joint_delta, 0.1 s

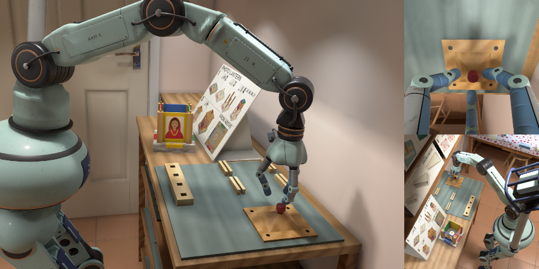R joints 31 54 61 4 59 -3, 543 -337 90, -1 1 -100, 86 -50 -1, 41, tips 0 -29 147, 25 14 147, -25 14 146. Torso joints 290. Base. Camera 127 -1054 533, 26 90 -35, 97 -25 6

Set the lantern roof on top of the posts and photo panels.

R504513476497507499499t500500500i500500500m500499500
